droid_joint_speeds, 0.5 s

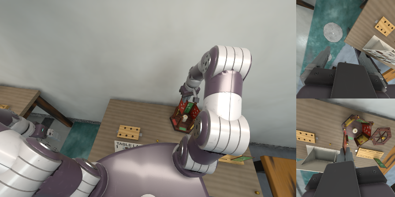R joints 23 6 47 92 1 34 -26, 384 -324 373, 1 0 -100, 5 -100 0, 6. L joints 46 16 15 119 0 31 -46, 280 420 406, -1 -1 -100, 0 -100 1, 94. Torso joints 952. Base. Camera 12 -14 1016, 55 -12 -83, -21 -98 0

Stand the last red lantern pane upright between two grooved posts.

[0.01, 0.11, 0.05, -0.06, 0.00, -0.10, -0.01, 1.00, 0.00, 0.00, 0.00, 0.00, 0.00, 0.00, 0.00, 0.00, 0.000, 0.000, 0.000, 0.000]
